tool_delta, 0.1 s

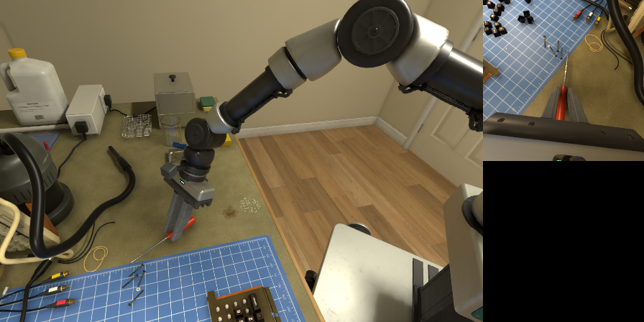R -137 558 387, -29 91 -31, -72 0 70, 21. Camera 582, 4 63 78, 100 -7 0

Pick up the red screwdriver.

R502494470491499518479
